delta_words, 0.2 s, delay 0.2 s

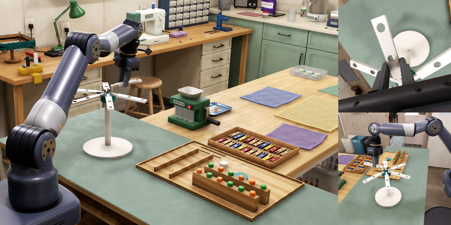R -159 599 1938, -14 98 16, 65 21 -73, 23. Base. Camera 869, 1 35 94, 100 -4 0

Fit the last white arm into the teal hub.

R right 1 down 7 near 2 tipaway 0 close 23 B500500500
